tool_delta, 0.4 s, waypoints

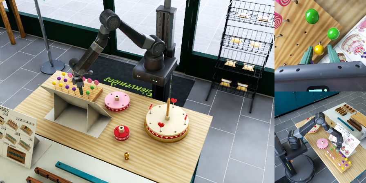R -403 1255 1464, 1 100 0, 33 -1 -94, 41. Base. Camera 1346, -1 65 76, 100 1 0

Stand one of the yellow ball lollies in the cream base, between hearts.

R500500500500500501460 B500500500
